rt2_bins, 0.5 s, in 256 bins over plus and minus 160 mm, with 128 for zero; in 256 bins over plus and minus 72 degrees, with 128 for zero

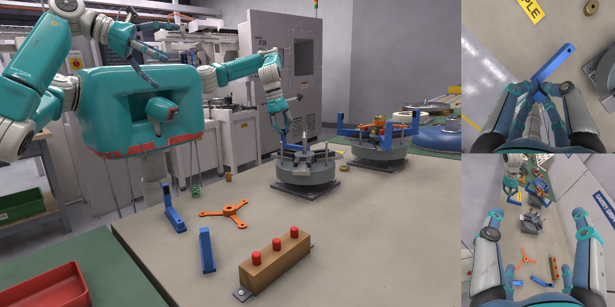R 368 -79 399, 40 79 -46, 85 -51 -15, 126, tips 0 -73 123, 72 0 123, 0 72 123, -72 0 123. L 373 374 126, 17 11 -98, 98 6 17, 12, tips 0 14 122, 11 0 122, 0 -11 123, -12 0 123. Base. Camera 979 -412 330, -73 62 -27, 66 74 -9

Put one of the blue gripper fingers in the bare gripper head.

0 128 128 128 128 128 128 0 128 128 128 128 128 128 128 128 128 128 128 128 119 53 173 125 132 122 255 128 128 128 128 128 128 128 128 128 128 128 128 128 128 128
